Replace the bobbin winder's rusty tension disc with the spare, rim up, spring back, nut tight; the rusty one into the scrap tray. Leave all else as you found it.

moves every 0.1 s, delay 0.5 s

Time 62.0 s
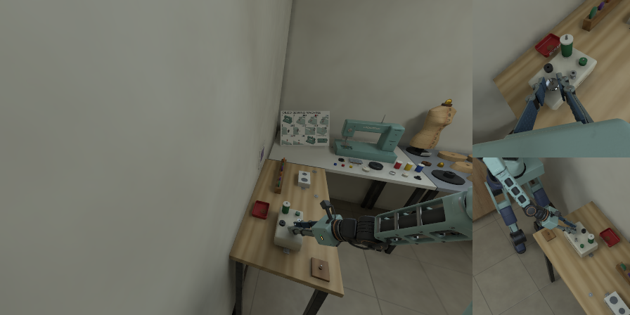C531 R561654361455569557579500561031e595533272

R501489500500500500497
R503477503
R507469509500500500497
R515479521
R523495530
R518512523
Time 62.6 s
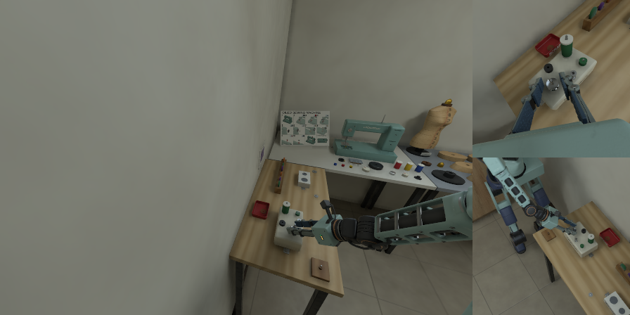C531 R561653361455569557579500561041e594532272

R509518511500500500500
R502513503
hold
hold
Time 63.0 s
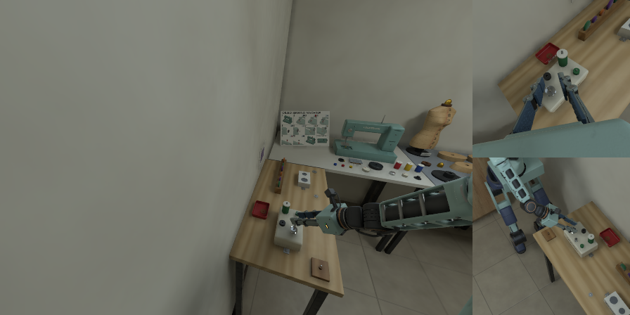C531 R565643366456569558579499561036e587527272

hold
R500507500500500500494
R500515499
R501517499
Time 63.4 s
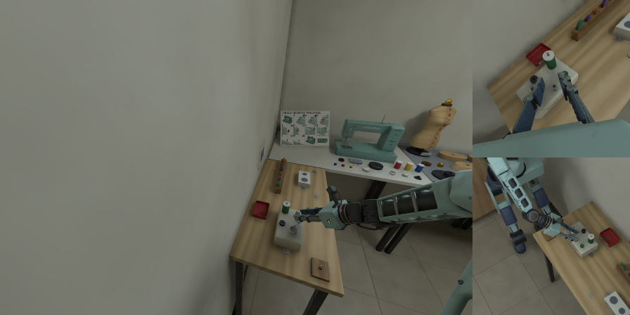C531 R570649372455569557579500562036e591533277

R500514500
R500508500
hold
hold
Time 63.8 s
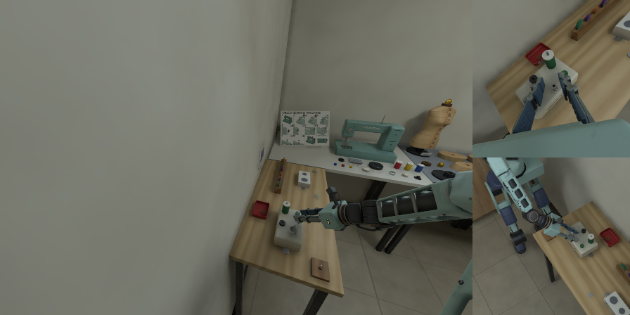C531 R570650372455569557579500561036e592534278

hold
R500500500500500500480
hold
hold
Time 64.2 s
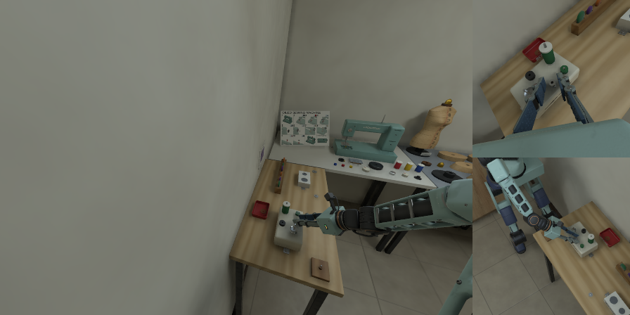C531 R570656372455569557579500562030e596538279

hold
hold
hold
R500500500500500500496
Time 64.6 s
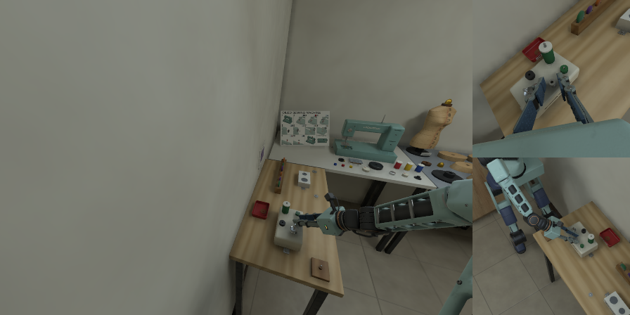C531 R570656372455569557579500562028e596538279

R500500500500500500505
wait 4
R500497500
R500491500
R499480499
R497470496
R490467488
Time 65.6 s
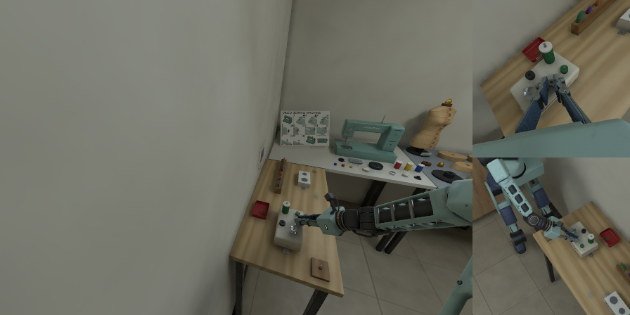C531 R570656372455569557579500562014e596538279

R482469480
R480482477
R484496480
R490504489
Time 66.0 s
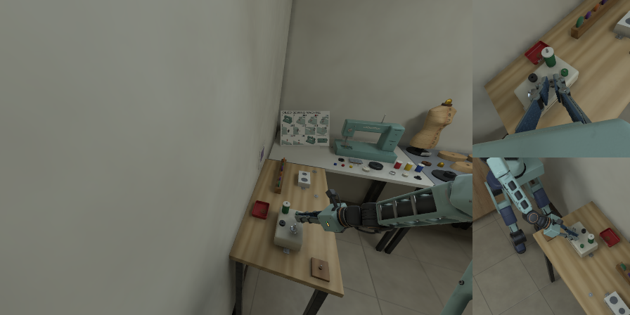C531 R570650372455569557579500561014e593535277

R497505497
R500505500
hold
R500501500
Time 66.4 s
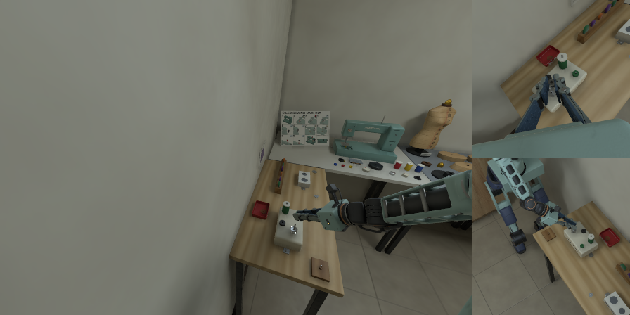C531 R563639363456569558579500561014e583524269

hold
hold
R500501500
R501503500
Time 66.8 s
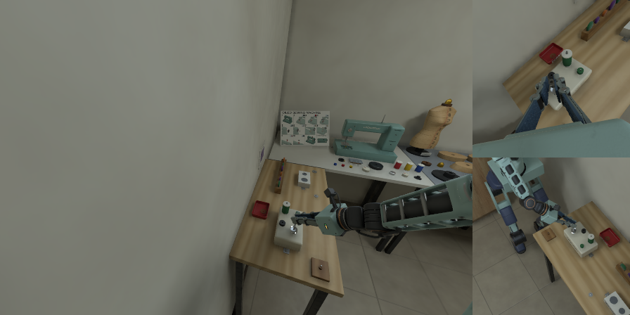C531 R561641361455569557579500562014e584524268

R501505499
R501505499
R500505500
R500505500
R500505500
R500505500
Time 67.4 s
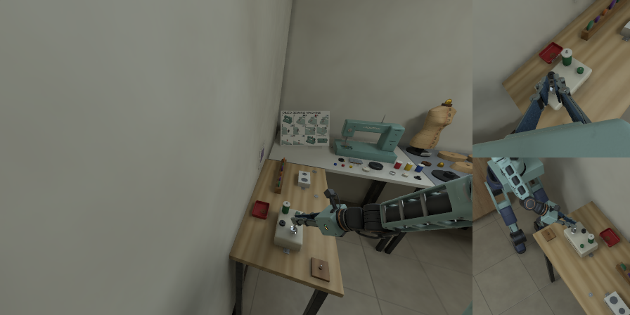C531 R562642361455569557579500562014e584524269

R500505500
R500505500
R500505500
R500505500
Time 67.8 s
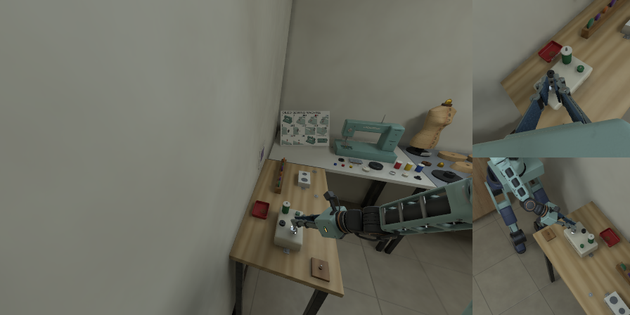C531 R562645361455569557579500562014e586525269

R500504500
R500504500
R500505500
R500505500
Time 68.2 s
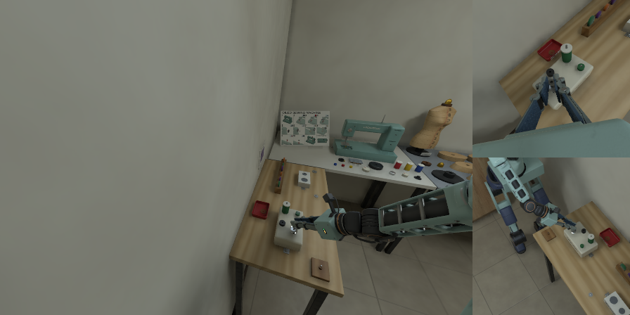C531 R562647361455569557579500562014e588527270

R500505500e507505500
R500505500
R501505500
R500505500
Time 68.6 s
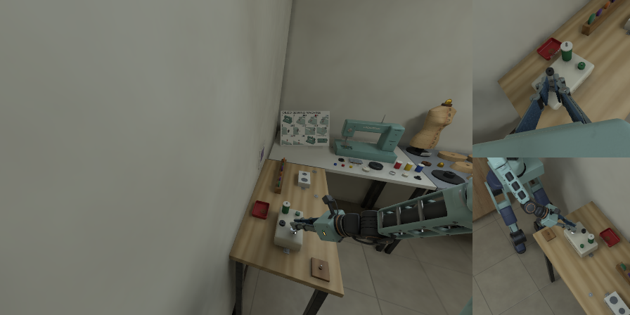C531 R562649361455569557579500562014e589528271

R500504500
hold
hold
R500500500
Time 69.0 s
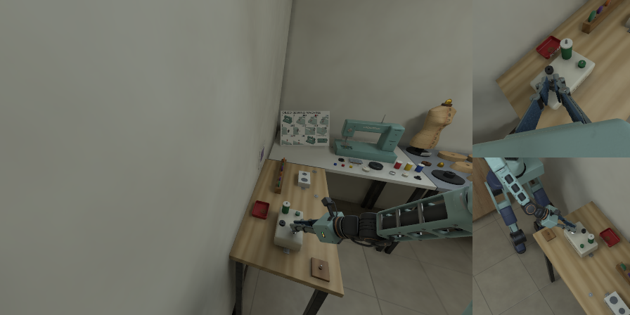C531 R562651361455569557579500562014e592530271

hold
hold
hold
hold
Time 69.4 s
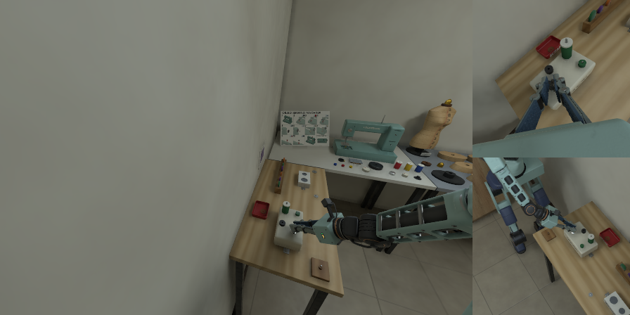C531 R562652361455568558579500562014e593531272

hold
R500500500500500500518
hold
hold
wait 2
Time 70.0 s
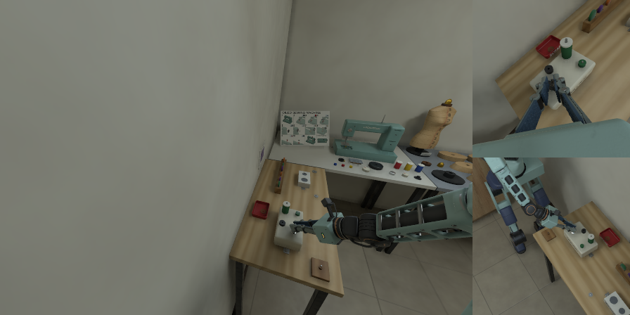C531 R562652361455569557579500562014e593531272

hold
hold
hold
R500496500
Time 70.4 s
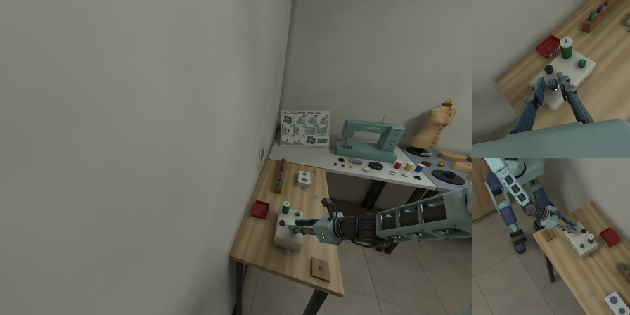C531 R562652361455569557579500562032e593531272

R500490500
R500484500
R499480500499500499500
R496484503494499495500
R493490507489497491503
R490495511487497488500
R490497512487497488500
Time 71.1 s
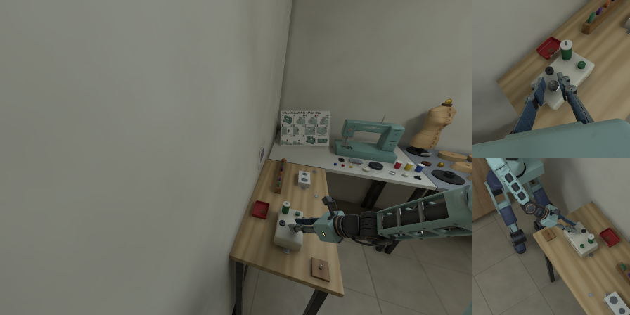C531 R562649361455569557579500562032e591529271

R489498512487498488500
R489500512486498488500
R489502512487498488500
R491505511487498487500
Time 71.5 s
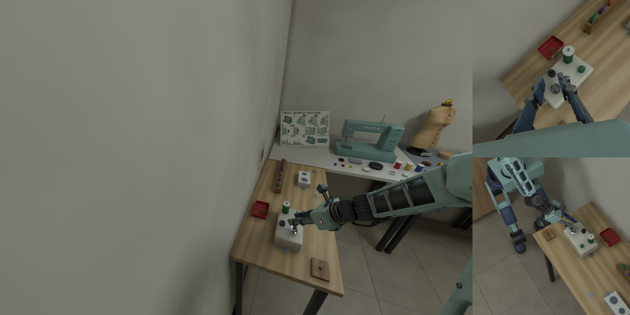C531 R560643363461578548577500564035e578522272

R492507508487497487503
R493509507487497488500
R495511505487498488500
R497512504489498489500
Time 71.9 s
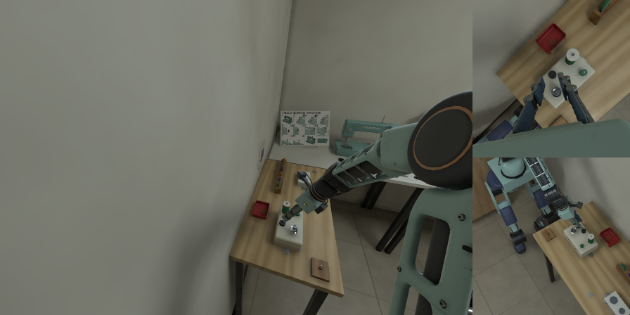C531 R555642369474592530574499567035e561521281

R498507502493498493500
hold
hold
hold
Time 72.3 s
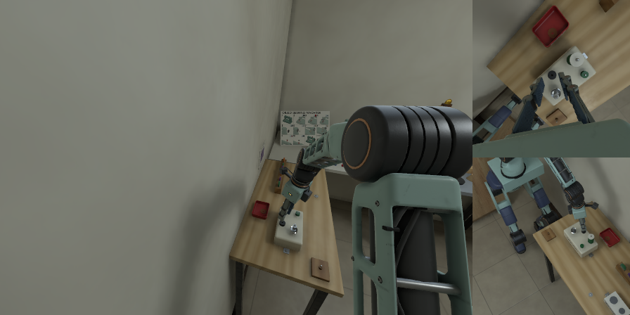C531 R551645372491599510571499571038e549526292

R500508500500500500497
R500515500
R500518501
R500517501
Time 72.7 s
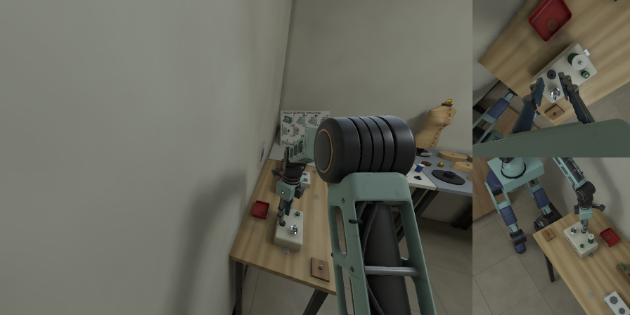C531 R550648373500600501569499572038e543531299

R500515500
R500511500
R500506499
hold
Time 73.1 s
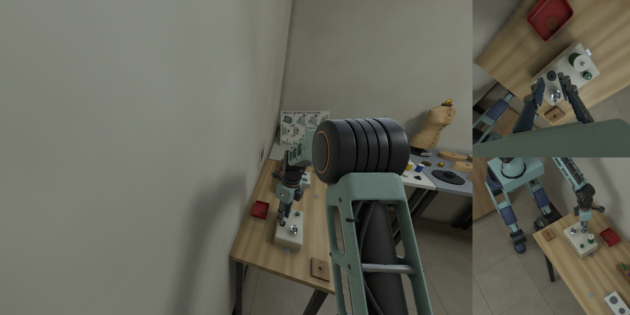C531 R551652373500600501569499572035e543532300

hold
hold
R500500501501500500483
hold
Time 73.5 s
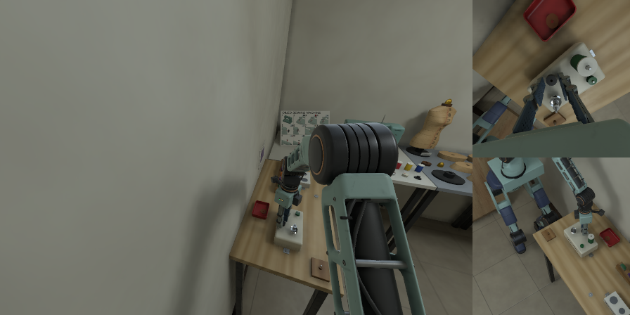C531 R551658373500600501569499572035e543535303

hold
hold
hold
R500500500499500500493
R500500500500500500504
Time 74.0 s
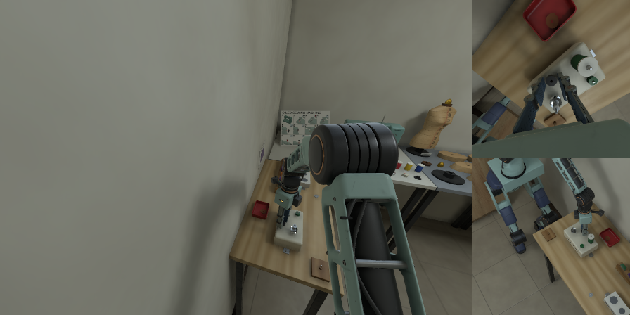C531 R551658373500600502569499572028e543535303

hold
hold
hold
hold
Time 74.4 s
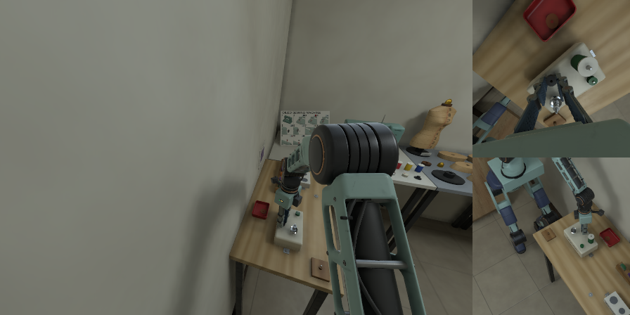C531 R551658373500600502569499572023e543535302

hold
R500496500
R500492500499497500500
R500491499500477500500
R500493499500456500500
R500493499500447500500
R500491500500445500500e520497495
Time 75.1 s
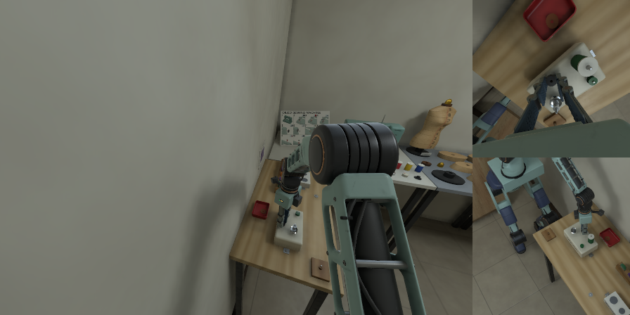C531 R551658373500600502569499572023e543535302

R501490499500445500500e520497495
R502489499500446500500e518497494
R502489498500444500500e517497494
R502488497499445500500e516497493
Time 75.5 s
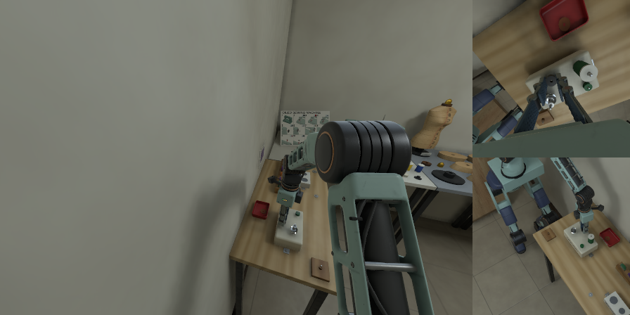C531 R550655373500600502542499591023e546533301

R503488496500445500500e517497492
R504489495500446499500e517497491
R506490494500445499500
R507491494500444500500
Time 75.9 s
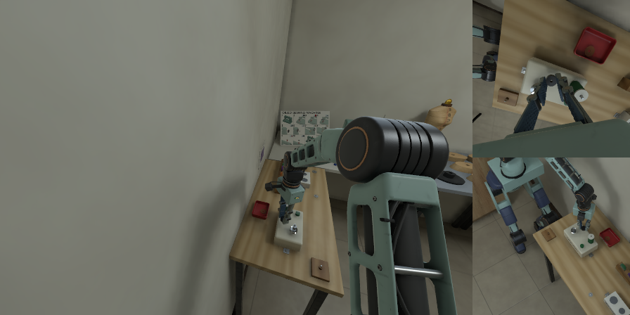C531 R551650373499600502460498592023e554532298

R507493492499444500500
R507495491500446500500
R508496492500445500500
R508497492500445500500
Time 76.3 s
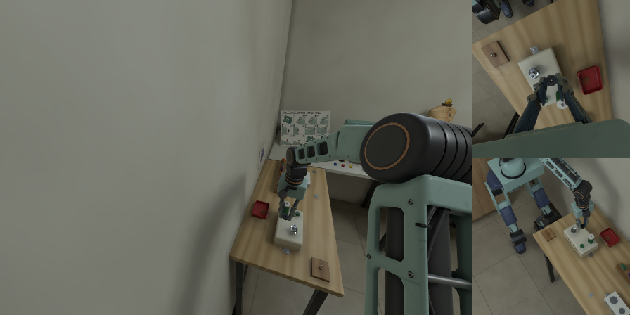C531 R552645371500600502406499533023e561530295

R507499492500445499500
R506499493500445499500e520505494
R506500494500444499500
R505501495500445500500
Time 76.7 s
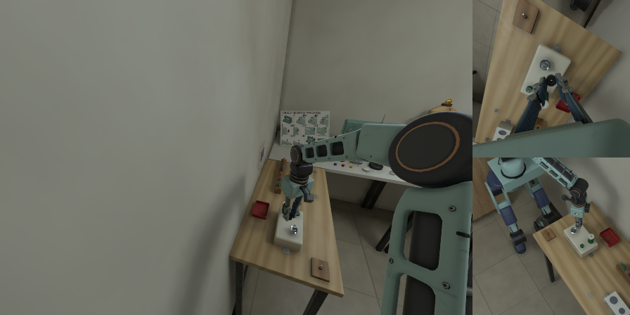C531 R555642367499600501413500451023e569529290

R503502497500446500500
R502504498500449500500
R501505499500468500500
R501505499500489500500
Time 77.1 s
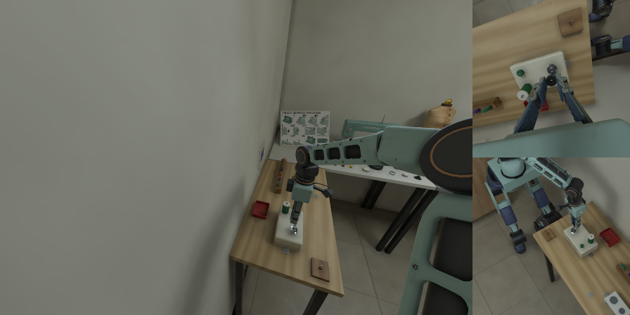C531 R558641364500600501478501402023e577531287

R500504500
R500502500
R500501500500500499500
hold
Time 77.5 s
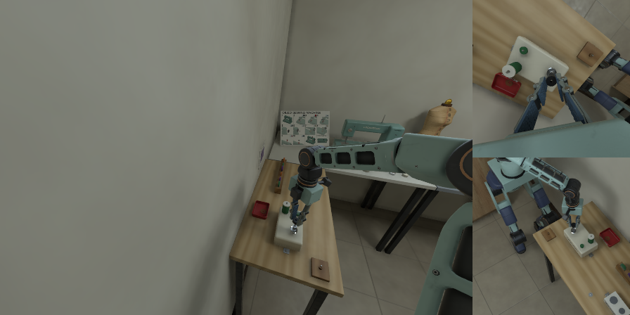C531 R560642363499600501556502417023e585534286

R500500500500500500500
hold
hold
R499502501
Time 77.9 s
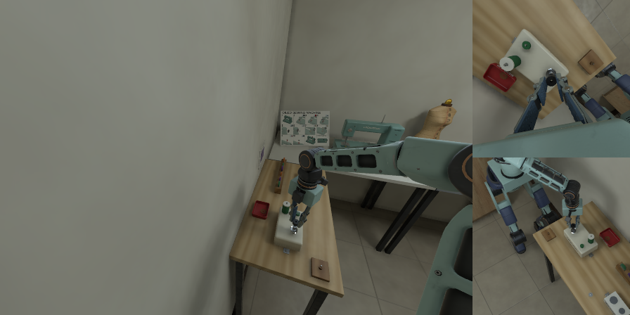C531 R560643362499600501563502423023e586535286

R499504502
R500505501
R500504500
R500504500
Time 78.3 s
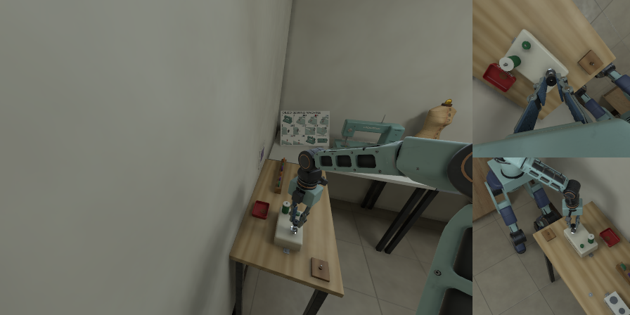C531 R560643362500600501564501423023e586535286

R500505500
R500505500
R500505500
hold
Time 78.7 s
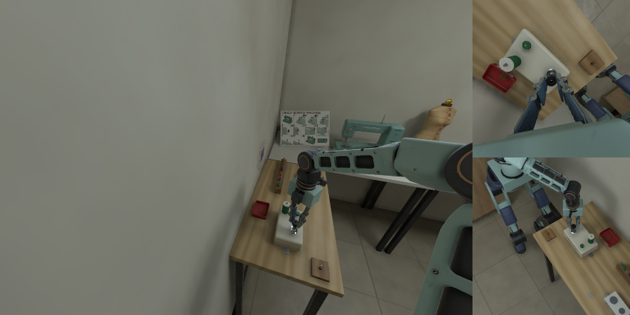C531 R560645363500600501564501423023e586536287

hold
R500502500500523500500e496498501
R500502500500546500500
R500502500500555501500
